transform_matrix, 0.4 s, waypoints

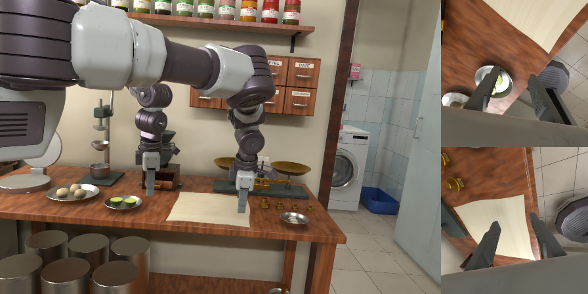R 670 -39 71, 21 21 -96, -68 -67 -29, 58. L 495 196 78, 8 11 -99, -47 -87 -13, 57. Camera -44 -641 438, 69 69 -20, 71 -70 8
right matrix: 0.703 -0.680 0.208 0.670 -0.711 -0.672 0.206 -0.039 -0.001 -0.293 -0.956 0.071; gripper: 0.058
left matrix: 0.879 -0.471 0.076 0.495 -0.477 -0.872 0.109 0.196 0.015 -0.132 -0.991 0.078; gripper: 0.057

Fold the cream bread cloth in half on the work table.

right matrix: 0.703 -0.677 0.217 0.669 -0.711 -0.669 0.216 -0.041 -0.001 -0.306 -0.952 0.068
left matrix: 0.703 -0.684 0.193 0.532 -0.711 -0.676 0.193 0.105 -0.002 -0.273 -0.962 0.066
